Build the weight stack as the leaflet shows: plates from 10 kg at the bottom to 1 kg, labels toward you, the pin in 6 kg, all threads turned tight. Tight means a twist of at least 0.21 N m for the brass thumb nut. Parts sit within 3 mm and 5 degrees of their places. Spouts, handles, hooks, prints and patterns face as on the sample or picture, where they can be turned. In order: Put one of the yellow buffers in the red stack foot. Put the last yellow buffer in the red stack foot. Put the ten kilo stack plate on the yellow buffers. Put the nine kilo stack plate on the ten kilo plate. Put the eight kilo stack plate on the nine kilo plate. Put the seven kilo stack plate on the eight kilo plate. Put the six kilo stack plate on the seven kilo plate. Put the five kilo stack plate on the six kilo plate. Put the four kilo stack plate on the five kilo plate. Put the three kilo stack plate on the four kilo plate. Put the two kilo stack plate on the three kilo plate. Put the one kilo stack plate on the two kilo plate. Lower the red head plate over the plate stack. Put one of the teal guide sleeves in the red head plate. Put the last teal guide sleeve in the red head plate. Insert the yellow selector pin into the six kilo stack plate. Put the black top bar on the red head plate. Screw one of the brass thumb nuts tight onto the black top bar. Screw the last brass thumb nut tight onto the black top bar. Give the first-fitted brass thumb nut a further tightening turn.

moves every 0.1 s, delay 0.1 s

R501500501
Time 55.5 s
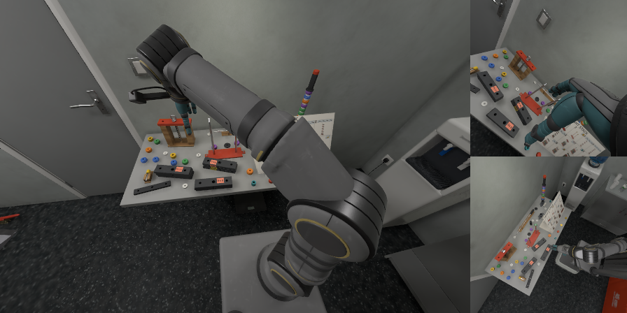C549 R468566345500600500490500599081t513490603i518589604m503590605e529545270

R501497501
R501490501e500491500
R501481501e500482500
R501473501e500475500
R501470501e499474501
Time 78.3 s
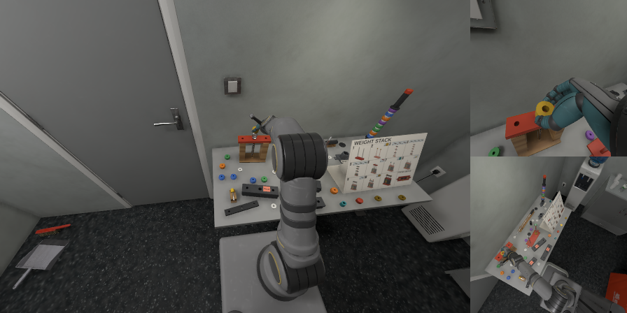C549 R533623409452578540564501577026t512518604i518557606m503558605e534554298

R562485486500502500500
R562487484500503500500
R562490482500503500500
R561493480501503500500
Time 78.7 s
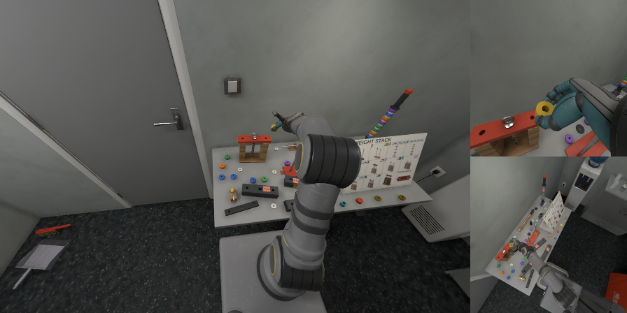C549 R553619404453578541566501575026t512518604i518557606m503558605e540552295

R561496478501504500500
R559499477500504500500
R551502480500504500500
R540504484500503500500
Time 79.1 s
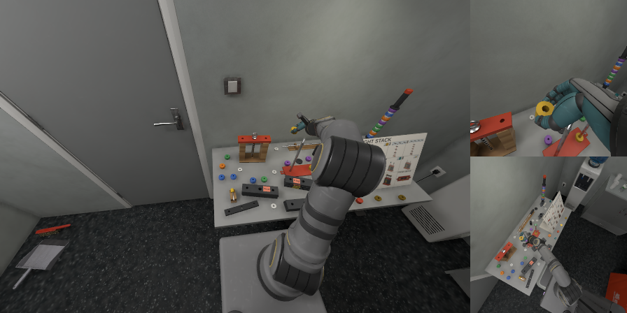C549 R575617396455578543569500572026t512518604i518557606m503558605e546552291

R524506490
R513506495
R504505498
R501502500500501500500
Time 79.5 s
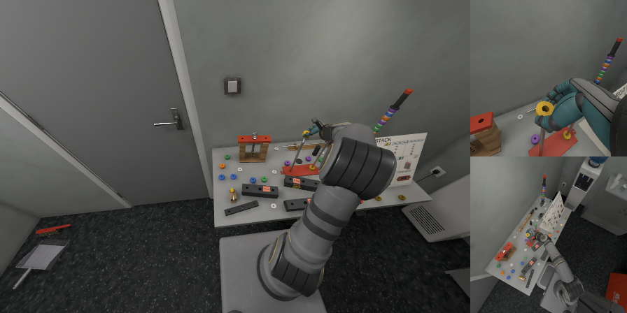C549 R586619392456578545571500570026t512518604i518557606m503558605e550552291

hold
hold
hold
R499503501498500497500
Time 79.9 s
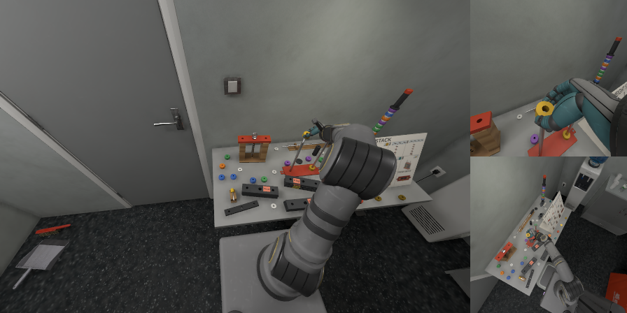C549 R586619392456578545572500570026t512518604i518557606m503558605e550552291

R498506501497500494500
R497512501497500494500
R498517501498500495500
R499522501e502504508
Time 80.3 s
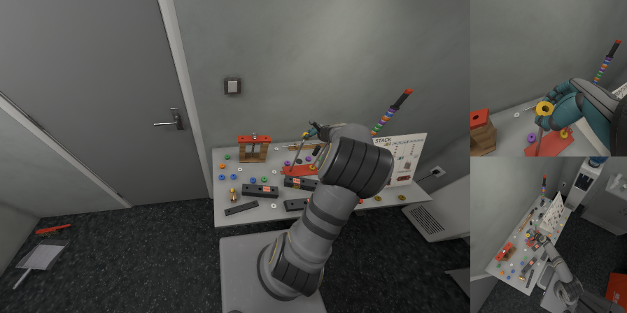C549 R585622392461581543572498570026t512518604i518557606m503558605e549553292

R501525500
R500533499
R501541500500501500500
R501553500
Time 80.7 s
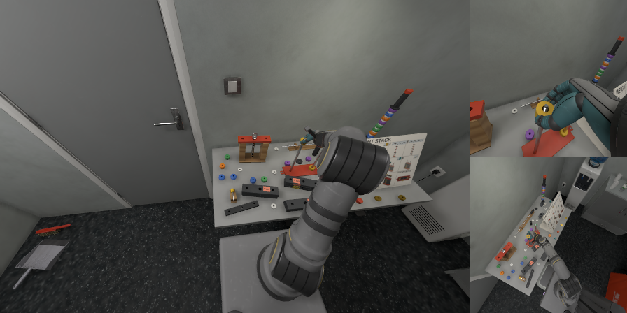C549 R585632392462582542572497570026t512518604i518557606m503558605e553555296

R501561500500500499500
R501566500
R500567500t501509498m501496498
R500567500t501511498i499493498
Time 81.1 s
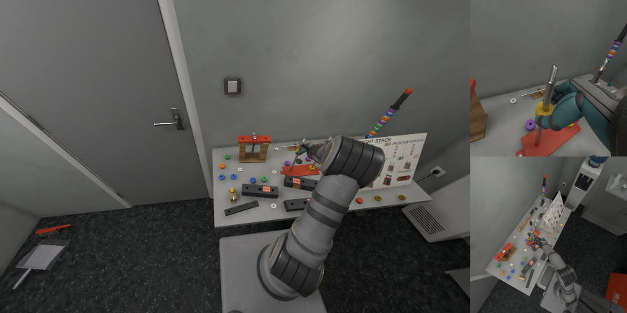C549 R585655392462582542572497570026t512518604i518557606m503558605e558565306

R500566500500500500500t501512498i499492498
R500564500
R500559500m500496499e506543525
R500546501
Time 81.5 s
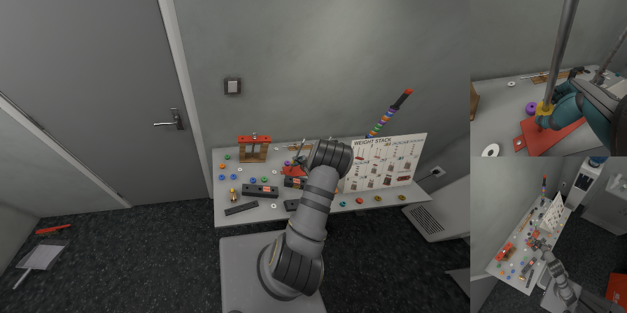C549 R585679392462582542571497570026t513519604i517556606m504558605e559580318

R500531501
R500515500t501510498i500493498
R500506500t501508499i500494499m500497499
hold
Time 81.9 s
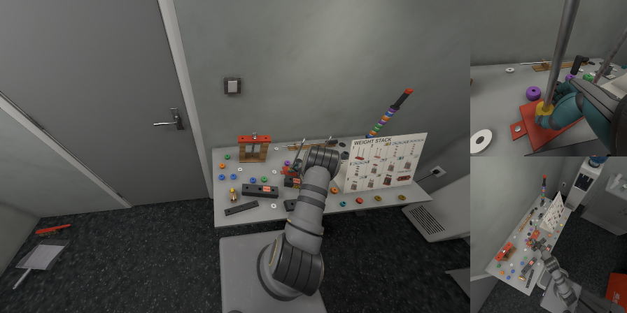C549 R585689392462582542572497570026t513519604i517556606m504558605e560586321

hold
Rt500509498
hold
hold
R499500500
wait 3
Rt500506499i500495499m500498499
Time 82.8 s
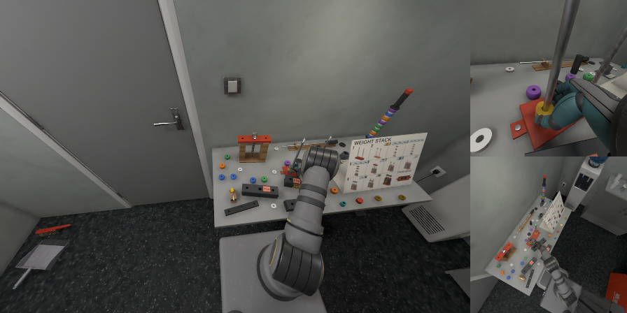C549 R585689392462582542572497570026t513518604i518557606m503558605e560586321

R500499500t500502500i500498500m500499500
R500498500t500499500i500501500m500501500
R500496500t500499500i500501500m500501500
R502488498t500498500i500502500m500502500
R506479494499497499500t500498500i500503500m500503500
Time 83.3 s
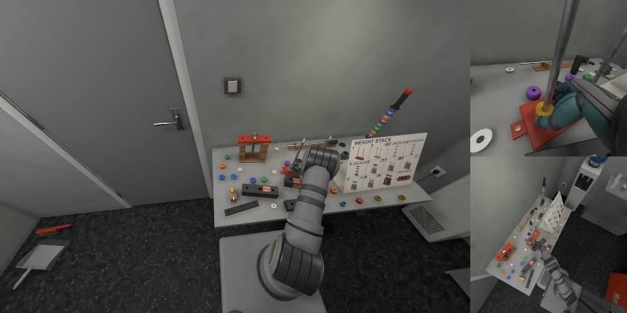C549 R585688391462582542572497570030t513516605i518559606m503559605e560585320

R512470488498488497500t500495500i500507499m500506500
R518467483497477495500t500490500i500513499m500511500
R521466480496469493500t500486500i500516499m500515500
R521468479495466492500t500484500i500516500m500516500
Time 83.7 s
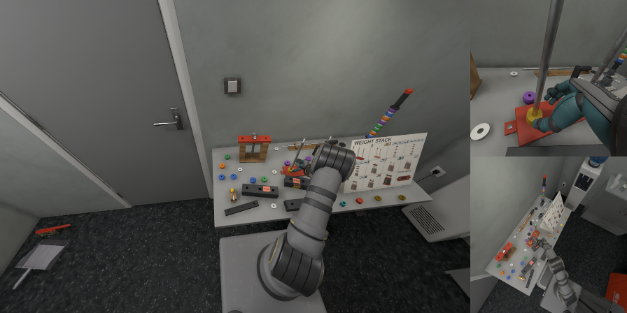C549 R590677386459586530553496584051t513507605i518571605m503570605e565577313

R517471478496465492500t500490500
R514475477496465492500
R508478477497465493500
R503481478498465493500
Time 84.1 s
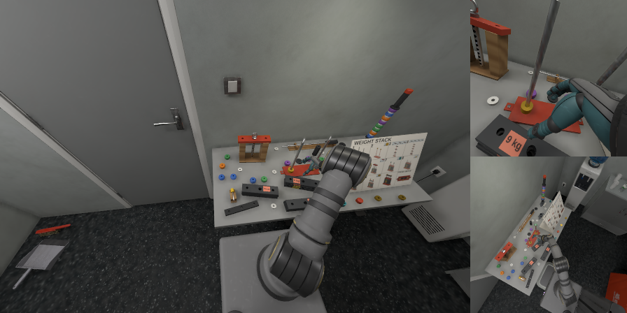C549 R596667377460591508512497599072t513497605i518581606m503581605e568576310

R497484480500464493500
R493487481501464494500
R488490481501464495500
R484493481501464495500
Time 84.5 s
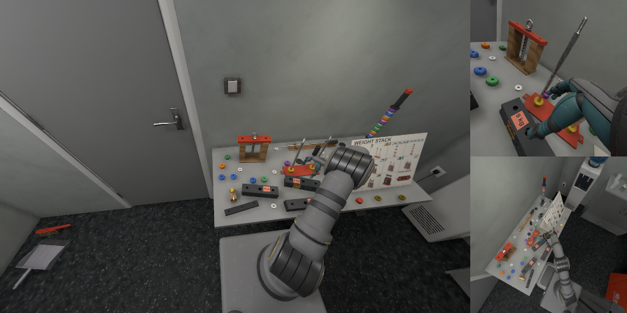C549 R594662369467594492468497595072t513497605i518581606m503581605e569576309

R480496481502464496500
R476498482502464496500
R473500482502464497500
R470502483502464497500e487497507
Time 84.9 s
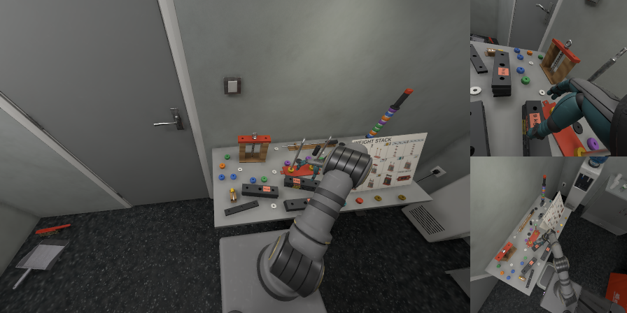C549 R587661363478596483433498574072t513497605i518581606m503581605e568576310

R468503483502465498500e485496507
R467504483503465498500e483494506
R467504484503464499500
R467504485503464499500
